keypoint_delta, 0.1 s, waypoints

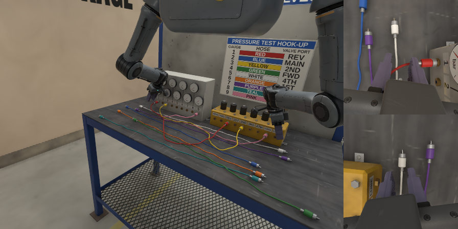R 530 407 817, 31 94 -13, -38 0 -92, 25. L -127 401 1290, -35 85 40, 75 0 66, 31. Base. Camera 492, 2 37 93, 100 -5 0

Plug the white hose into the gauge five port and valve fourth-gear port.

R511516503501500482487500490 L454518540483500493493500483 B500500500
